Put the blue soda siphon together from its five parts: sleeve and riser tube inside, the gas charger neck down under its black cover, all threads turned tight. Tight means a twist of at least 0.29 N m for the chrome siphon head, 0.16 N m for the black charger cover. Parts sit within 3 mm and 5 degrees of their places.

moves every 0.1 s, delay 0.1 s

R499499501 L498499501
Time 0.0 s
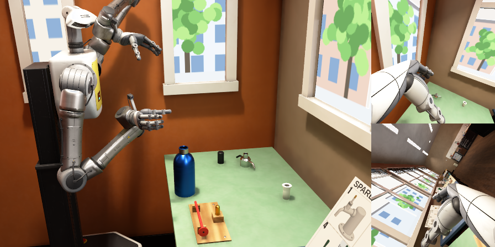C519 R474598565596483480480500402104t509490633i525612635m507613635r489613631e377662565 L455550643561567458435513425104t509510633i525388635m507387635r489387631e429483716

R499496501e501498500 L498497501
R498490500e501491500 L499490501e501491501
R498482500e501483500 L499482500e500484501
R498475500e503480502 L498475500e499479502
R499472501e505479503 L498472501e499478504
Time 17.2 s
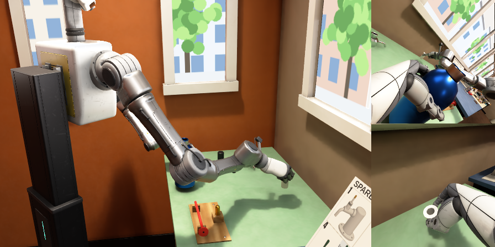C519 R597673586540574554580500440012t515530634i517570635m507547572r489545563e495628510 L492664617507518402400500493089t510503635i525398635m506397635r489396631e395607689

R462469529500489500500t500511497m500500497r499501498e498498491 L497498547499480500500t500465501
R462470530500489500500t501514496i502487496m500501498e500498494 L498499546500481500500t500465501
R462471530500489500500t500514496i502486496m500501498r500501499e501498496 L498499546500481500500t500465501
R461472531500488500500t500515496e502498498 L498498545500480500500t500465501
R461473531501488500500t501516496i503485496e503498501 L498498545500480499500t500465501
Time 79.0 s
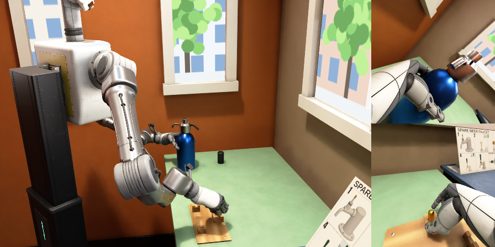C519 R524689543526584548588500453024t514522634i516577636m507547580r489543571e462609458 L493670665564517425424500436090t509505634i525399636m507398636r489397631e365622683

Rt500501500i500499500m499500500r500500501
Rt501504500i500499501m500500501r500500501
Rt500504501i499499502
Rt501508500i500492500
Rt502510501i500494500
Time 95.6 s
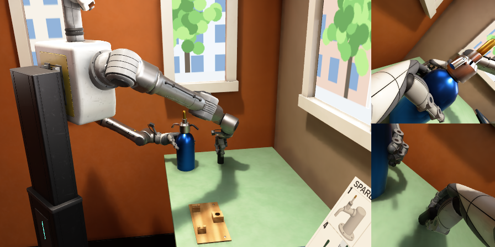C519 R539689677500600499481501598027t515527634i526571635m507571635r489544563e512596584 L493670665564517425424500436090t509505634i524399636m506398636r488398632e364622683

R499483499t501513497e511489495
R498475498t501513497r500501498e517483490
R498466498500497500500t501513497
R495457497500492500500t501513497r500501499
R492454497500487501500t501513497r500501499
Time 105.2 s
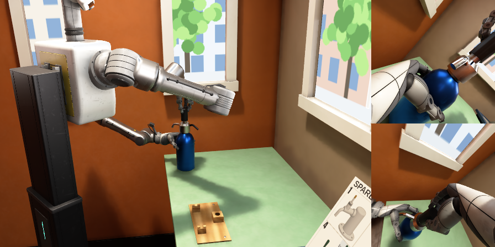C519 R493623665498600500562501579027t515527634i525571635m507571635r489546560e527586568 L493670666563517425423500436089t509505634i525400636m507399636r489398631e364622683

R498500499499556499500e480487551 Lt503467502
R498500499499554499500e493448552 Lt503467503
R499500499499555499500e495421554 Lt503466502
R501499498499554499500e488425550 Lt503466502
R500498498499538499500e488457530 Lt503467503
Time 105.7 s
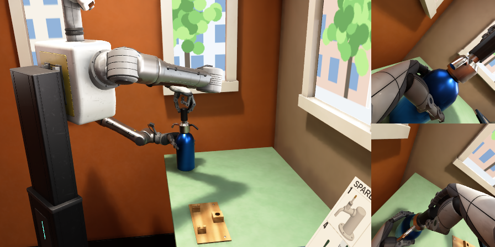C519 R492624665499600501600501492027t515527634i525571635m507571635r489546560e519572592 L493670666563517425423500436089t509505634i525400636m507399636r489398631e364622683

Lt503467502
L499501497t503468503
R500499497 Lt503467502
Lt503467503
Lt503467502
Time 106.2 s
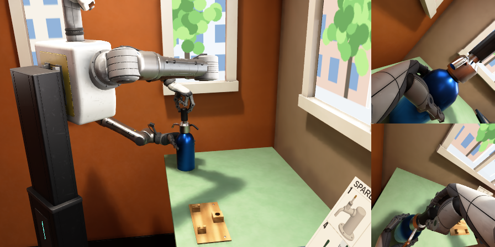C519 R493623665500600500595500469027t515527634i525571635m507571635r489546560e516561600 L493670666563517425423500436089t509505634i525400636m507399636r489398631e364622683

R499499499 Lt503467503
Lt503467503
Lt503467503
Lt504467503
Lt504467503
Rt502513497i499493499m499494499 Lt504467503
R499500499t501507498i500496499m500497499 Lt504467503
Rt500501500i500499500m500499500e499493503 Lt504467503
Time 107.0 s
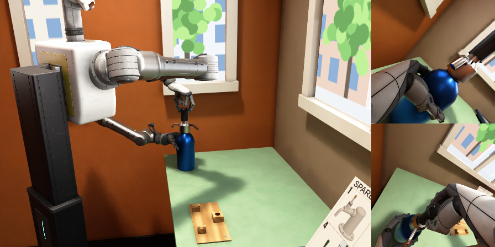C519 R492623665500600500595500469027t515527634i526571635m507571635r489546560e516561600 L493670665563517425423500436090t509505634i525400636m507399636r489398631e364622683

R499500499500498500500t500499500i500500499m500500499 Lt504467503
R499499499500496500500t500499500i499500499m500501499e501488501 Lt504467503
R499500499500490500500t500499500i499501500m500501500e504481498 Lt504467503
R499499499500481500500t500499500m500501500e507472495
R500499498500470500500t499496500i500504500m500504500e511475489
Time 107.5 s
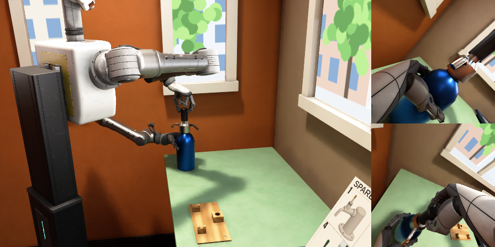C519 R492624665500600500599500484032t515526634i525574635m507573635r489546560e517552600 L493670665564517425424500436090t509505634i525400636m507399636r489398631e364622683

R500499499500457501500t499494500i500508500m500509500r500498505
R500499499500448501500t499496500m500510500
R500499498500444501500i500504500m500505500r500499507
R500499497501444501500r500499506
R500499497501444501500m500498500r500499506
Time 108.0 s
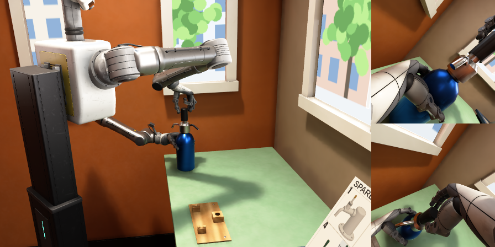C519 R492624665500600499581501559045t514521634i525581635m507583635r489545566e526545588 L492670666564517425424500436090t509505634i525400636m507399636r489398631e365622683

R501500498501443501500e519488457
R501499499501443501500
R500499499501444501500e507473477
R499500499501444502500e494452500
R499499500501445502500
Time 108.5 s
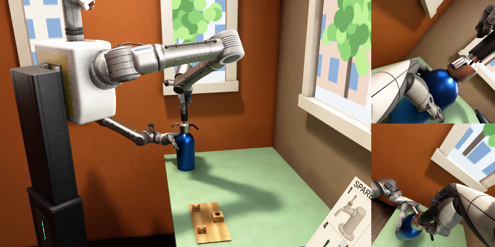C519 R492625664500600499483502598044t514521634i525581635m507581635r489543571e533532571 L493670665564517425424500435090t509505634i525400636m507399635r489398631e364622683

R500497502501450502500
R503495504502454501500e440436568
R504493504502453500500e453474555
R501498498499447499500e474509540
R501500496499444499500e488529531
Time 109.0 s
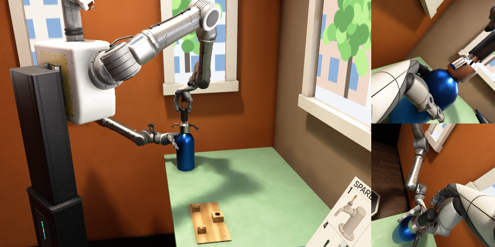C519 R491623665500600502412499547044t514521634i525581635m507581635r489543571e512510596 L492670666564517425424500436090t509505634i525400636m507399635r489398631e364622683

R501501496498443500500e496543525
R501501498498444500500e498551523
R501501499499447499500e496551522
R501500500499465500500
R500500500499485500500
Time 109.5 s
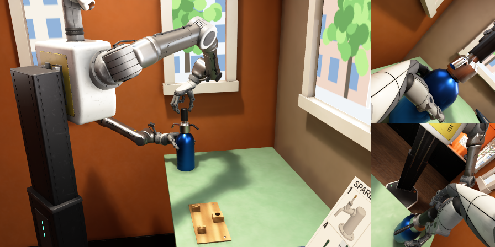C519 R492623664499600501408500460044t514521634i525581635m507581635r489543571e511528605 L493670666564517425424500436090t509505634i525400636m507399635r489398631e364622683

hold
hold
Ri500499500m500499500
Rt501504500i500496500m500496500
Rt501507500i500493500m500492500
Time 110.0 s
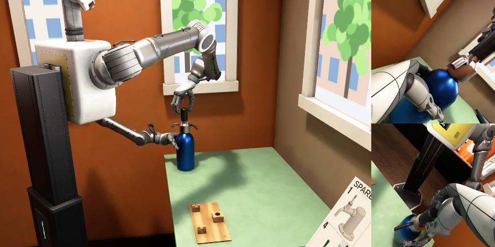C519 R492624665499600500409500458042t514521634i525580635m507580635r489543571e510529606 L492670666564517425424500436090t509505634i525400636m507399635r489398631e364622683

Rt502510500i500490500m500490500
Rt501510500i500490500m500491500
Rt499497500i500496500m500496500
Rt500501500i500500499m500499500
Rt501509498i499498499m500497498r500500498
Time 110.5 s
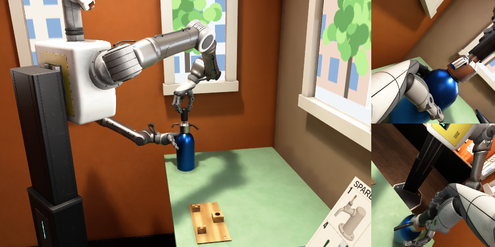C519 R492623665499600500409500458031t514525634i526571635m507572636r489543571e510529606 L492670665564517425424500436090t509505634i525400636m507399635r489398631e364622683

Rt502517496i499494498m500494497r500500497
Rt502518496i499493499m500492497r500500497
R500499498500501500500t501517496i499492498m500491497r500500497e502506499
R499499498500510500500t501516496r500500497e511508490
R499500498500522500500t501517496r500500497e521510479
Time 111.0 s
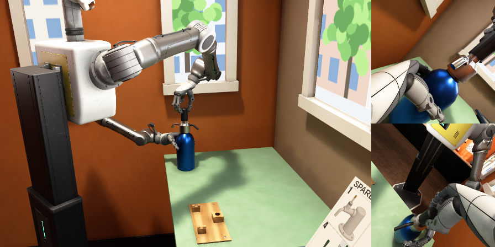C519 R492624665500600500407500462027t515527634i525571635m507571635r489544567e512530604 L493670666564517425424500436090t509505634i525400636m507399636r489398631e364622683

R500500497500535500500t501517495r500500497e528507469 Li498522500m498511500
R500499497500545500500t501517495r500501497
R500499498501550500500t501517496r500501497
R499499498501552500500t501517496
R499499498501552501500t501517496r500501498
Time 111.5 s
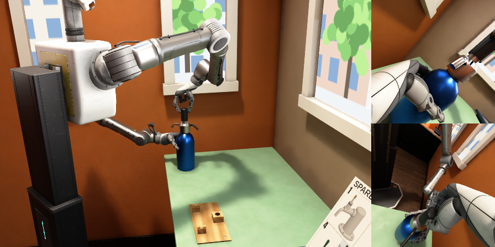C519 R492624665501600499408501538027t515527634i525570635m507571635r489545562e525526587 L493670666564517425424500436090t509505634i525400636m506399636r489398631e364622683

R500499498501552501500t501517496
R500499498501552500500t501517496r500501499
R499499498500552500500t501517496r499502499
R498499499500551500500t501517495 L499501499
R499499499500552499500t501517495e487481513
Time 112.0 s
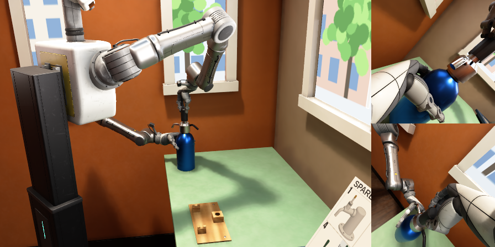C519 R492624665499600500475500597027t515527634i525570635m507571635r489547560e525515580 L493670665563517425423500436090t509505634i525400636m506399636r489398631e364622683

R499499499500552499500t501517495
R499499498500552499500t501517496e488500521
R499499498500551499500t501517496
R499500498499551499500t501517496
R498499499499551498500t501517496e469497541 L499502499
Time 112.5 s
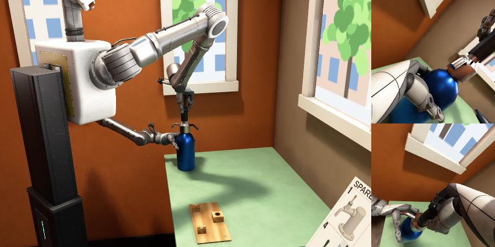C519 R493624665498600501554500584027t515528634i526571635m507571635r488547560e520514588 L493670665563517425423500436090t509505634i525400636m506399636r489398631e365622683

R498499499498552498500t501517496
R498499499498552499500t501516496e466502539
R498499499499552499500t501516496
R499499499499552499500t501516496e473511530
R499499499499550499500t501516496
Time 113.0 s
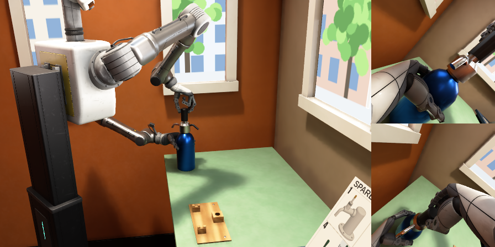C519 R493624665499600501600501498027t515528634i526571635m507571635r488547560e503515608 L493670665563517425423500436090t509505634i525400636m506399636r489398631e365622683

R498499498499533500500t501516496
R498499499499514500500t501516496
Rt501516496
Rt501516496
Rt501513497i499494499m499493498 L499501498
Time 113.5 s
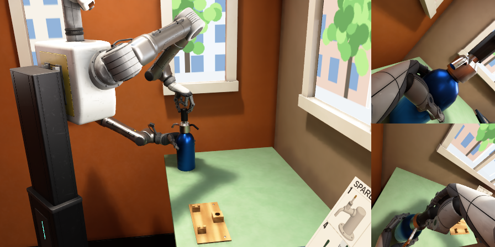C519 R492624665500600500595500469027t515528634i526571635m507572635r488547560e500518611 L493670666564517425423500436090t509505634i525400636m506399636r489398631e365622683

R499499499500499500500t500505499i500498499m500497499
Rt500499500i500501500m501500500 Lm500511499r500506501
R499499498500497500500m500501500
R499499498500493500500t500499500
R500500499500485500500t500499500i500501500m500500499e503496496
R500500499500477500500t500497500i500502500m500502500 Lr500504500
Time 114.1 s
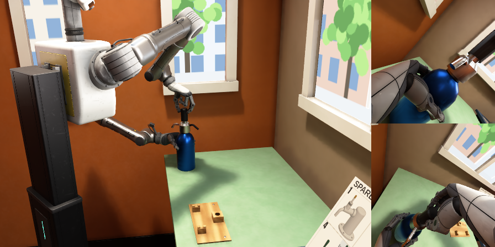C519 R492624665500600500597500476031t515526634i526574635m507574636r488547560e500517611 L493670665564517425424500436090t509505634i525400636m506399636r489398632e365622683

R500499499500463500500t499494500i500506500m500507500r500499503
R500499498501452501500i500507500m500509500r501497506e523491475
R501499498501445501500r501497507
R500499497501444501500m500502500r501498507e532498464
R500500497501443500500m500499500r500499505
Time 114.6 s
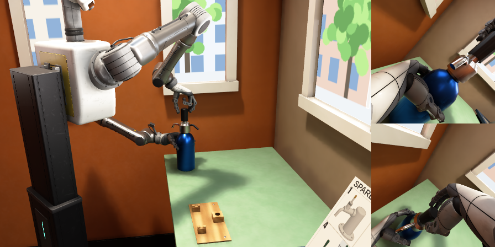C519 R492624665500600499591500541045t514521634i526581635m507582635r489544566e508513602 L493670665564517425424500436090t509505634i525400636m506399636r489398632e364622683

R500500497500444501500e539514454 L499501499
R501500498500444501500r500500502
R502499499501443501500
R501500498501443501500
R501499499501444501500
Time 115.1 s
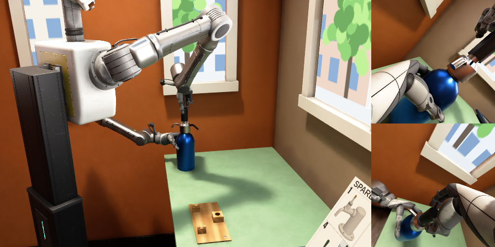C519 R492624665501600499514501599045t514520634i526581635m507581635r489543571e524516582 L493670665564517425424500435090t509505634i525400636m506399636r489398632e364622683

R501499499501444502500
R501499499500443502500e497511513
R501500499500443501500
R501500499499444500500
R500499500499444501500e486529536
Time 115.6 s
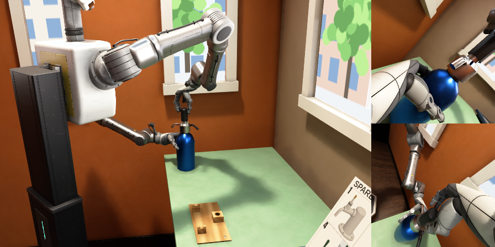C519 R492624664500600501423500564045t514520634i526581635m507581635r489544571e525520584 L493670665564517425424500435090t509505634i525400636m506399636r489398632e364622683

R499499500499444501500e483532537
R500500500499444500500
R500499500499447500500e474531540
R499498500499464500500
R500499500499485500500
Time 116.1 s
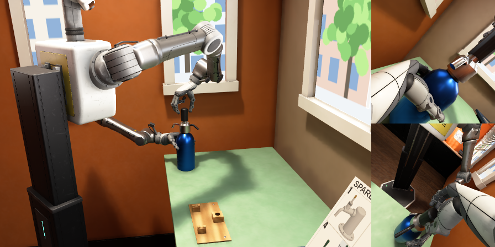C519 R492624664499600500407499463045t514520634i526581635m507581635r489544571e514534603 L493670666564517425424500436090t509505634i525400636m506399636r489398632e364622683

hold
hold
hold
R499499499
Rt500503500i500497500m500497500
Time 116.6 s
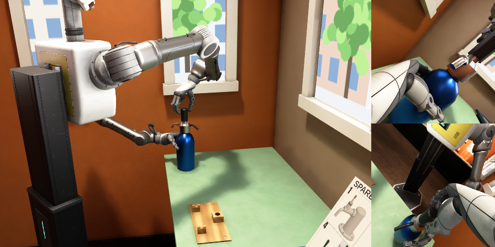C519 R492624665499600500409499458045t514520634i526581635m507581635r489544571e513535604 L493670666564517425424500436090t509505634i525400636m506399636r489398631e364622683

Rt501506500i500493500m500493500
Rt502509500i500490500m500490500
Rt502511500i500489500m500489500
Rt500503499i499499499m500500499
Rt500508498i499500499m500500499r500500497
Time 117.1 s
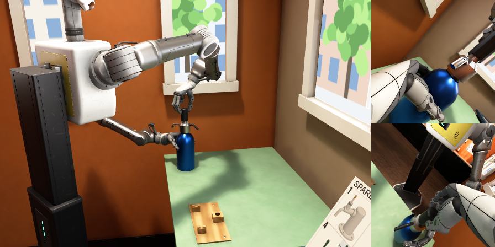C519 R492624665499600500409499458029t515526635i526571636m507571636r489544571e513534604 L493670666564517425424500436090t509505634i525400636m506399636r489398631e364622683

Rt501514496i499497498m499497497
Rt501515496i499495499r500500497
R499499498500505500500t501516496i499492498m500493498r500500497
R499499498500516500500t501515496r500500497
R500499498500528500500t501515496r500500497
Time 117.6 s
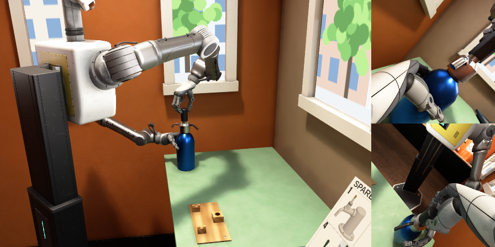C519 R492624665500600499407499462028t515528633i525572635m507572634r490544567e515534602 L493670666564517425423500436090t509505634i525400636m506399636r489398631e364622683

R500500497501540500500t501515496r500500497
R500500497501548500500t501515496r500501497
R499499497500552500500t501516496r500501497
R499499498500552500500t501516496
R499499499501552500500t501516496r500501498
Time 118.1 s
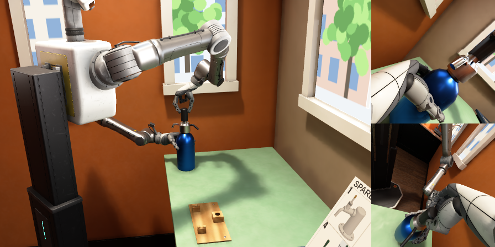C519 R492624665500600499407501538027t515528634i525572635m507572634r489545562e526527585 L493670666564517425423500436090t509505634i525400636m506399636r489398631e364622683

R499499498501552500500t501516496
R499499498501552500500t501516496r499501499
R498499499501553500500t501516496r499501499
R498499499501552500500t501516496
R498499499500552500500t500516496i499493499
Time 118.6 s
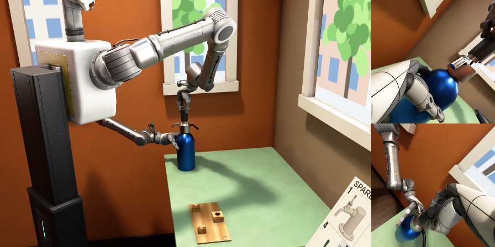C519 R492624665499600500475500597028t515528634i525572635m507572634r489546560e524514582 L493670665563517425423500436090t509505634i525400636m506399636r489398631e365622683

R499499500500552500500t500516496e486494521
R499499499500552499500t500516496e494510517 L499502499
R500500497499552498500t500515496
R499500497499552499500t500515496
R498500499499552499500t500515496
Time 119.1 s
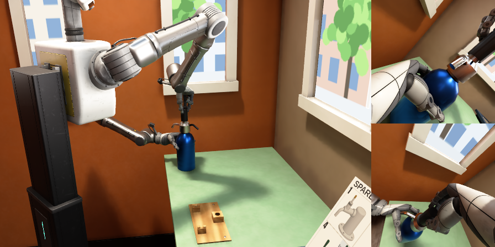C519 R493624665498600500554500584028t515528634i525572635m507572634r489546560e519514589 L493670665563517425423500436090t509505634i525400636m506399636r489398631e365622683

R498500500499552499500t500515496e470504538
R498499500499552499500t500515496
R498499499499552499500t500515496e470507533
R499500499499552499500t500515496
R498499499499543499500t500515496
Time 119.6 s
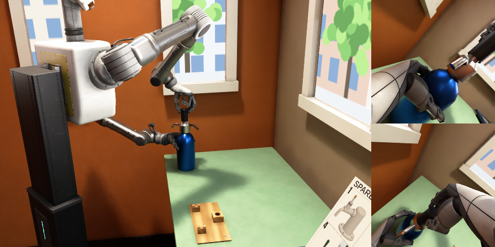C519 R493624665499600501600501498028t515528634i525572635m507572634r489546560e503517608 L493670665563517425423500436090t509505634i525400636m506399636r489398631e365622683

R498499499499523500500t500515496
Rt500515496
Rt500515496
Rt500515496
Rt500508498i500496499m500497499
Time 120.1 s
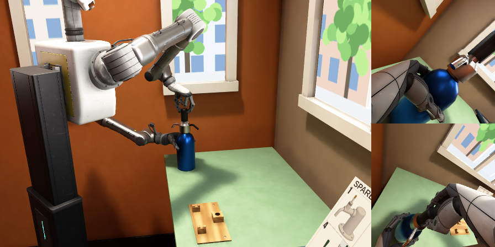C519 R492624665500600500595500469027t515528634i525572635m507572635r489546560e501519611 L493670665563517425423500436090t509505634i525400636m506399636r489398631e365622683

Rt500501500i500499500m500499500
R499499499500498500500t500499500i500501500m500501500
R499499499500496500500 Lt505466502i497522499m500511499r500505501
R500500498500490500500t500499500i500501500m500501500
R500500499500481500500t500499500
R500500499500470501500t499496500i499504500m500504500e511493488
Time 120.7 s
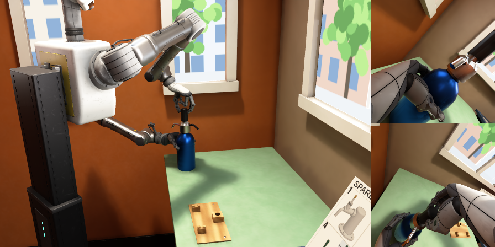C519 R492624665500600500598500479031t515527634i526575636m507574635r489546560e502518610 L493670665564517425424500436089t510504635i524399635m506398636r489397632e365622683

R500499499500457501500t499494500i499507500m500508500r500498505
R500499498501448500500m500508500r500499506e525490472
R500499498501444500500i500503500m500505500r501499506
R500499498501444501500m500501500r501499506e533499461
R500500498501444501500m500499500r500499505
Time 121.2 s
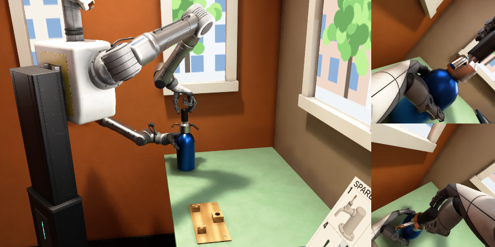C519 R492624665500600499581500559045t514521634i525582636m507583635r489545566e514514596 L493670665564517425424500436089t510504634i524399635m506398636r489397632e365622683

R500500498501443501500r500499504e531506458
R501500498500443501500
R501499498500444501500
R501499499501444501500
R501499499501443501500
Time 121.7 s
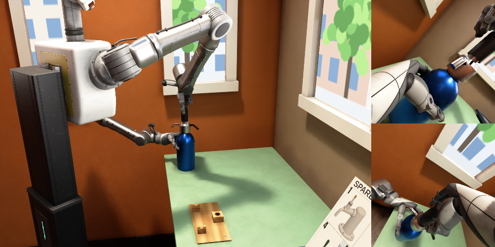C519 R492624665501600499504501600045t514521634i525581636m507582635r489543571e524515582 L493670665564517425424500436089t510504634i524399635m506399636r489398632e365622683

R501499499500444501500
R501499500500444502500e496515517
R500499500500444501500
R501499500499444501500e488525532
R500499500499444501500e485531536 Lt504466502i498522500r500504500
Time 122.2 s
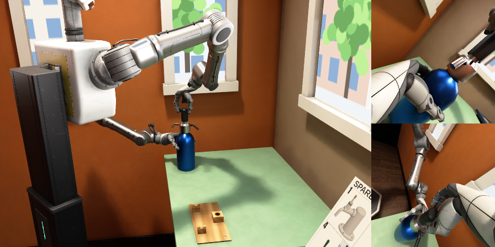C519 R492624664501600501412500547045t514521634i525581636m507582635r489543571e523523588 L493670665564517425424500436089t510504634i524399635m506399636r489398632e365622683

R500499500499444500500 Lt504466502
R499499500499443500500e475532540 Lt504466502
R499499501499454500500 Lt504466502r500505500
R499500500499475500500 Lt504466502
R499498500 Lt504467502
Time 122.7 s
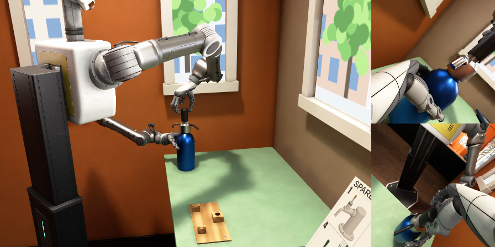C519 R492624664499600500408499460045t514521634i525581636m507582635r489543571e514534603 L493670665564517425424500436089t510504634i524399635m506398635r489398631e365622683

Lt504467502
Lt504466502
Lt504466502
Rt500501500i500498500m500499500 Lt504467502
Rt501504500i500495499m500496500 Lt504467502
Rt501507501i500492500m500492501 Lt504467502
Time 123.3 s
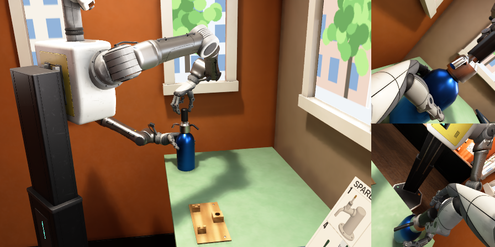C519 R492624665500600500409500458043t514521634i525580636m507581635r489543571e513534604 L493670665564517425424500436089t510504634i524399635m506398635r489398631e365622683

Rt502510500i501490500m500490500 Lt504466502
Rt501504500i501496500m500496500 Lt504466502
Rt500503499i500502500m499501499r500500499 Lt504466502r500506501
Rt500508498i499501499m499500499r500500497 Lt503467502
Rt501515496i499497499m499496498 Lt503467502
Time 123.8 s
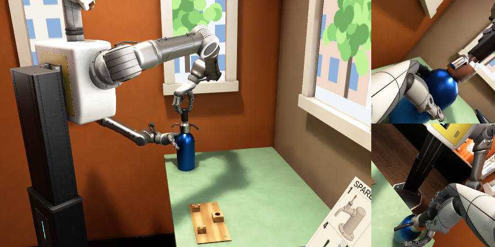C519 R492624665500600500409500458031t514525634i526573635m507573635r489543571e513534604 L493670666564517425424500436089t510504634i524399635m506398635r489398631e365622683

Rt501515496i499495498r500500497 Lt503467502r500505500
Rt501516496i499492498m500493498r500500497 Lt503467502
R499499498500501500500t501515496r500500497 Lt503467502
R499499498500510500500t501515497r500500497 L498501498t503466502
R499499498500521500500t501516496r500501497 Lt503466502
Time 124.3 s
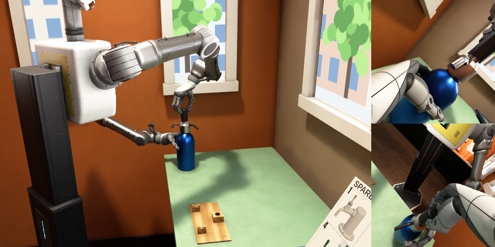C519 R492624665500600500409500460027t515528633i525572634m506572634r489544566e514534603 L493670666564517425424501436089t510504634i525399635m507398635r489398631e365622683

R500500498500535500500t501516496r500501497 L499501498t503466502
R500500498500546500500t501516496r500501497 Lt503466502
R500499497501551500500t501516496r500501498 Lt503466502
R499499497501552500500t501516496i499494499r500501498 Lt503466502
R499499498501552501500t501516496r500501499 Lt503467502
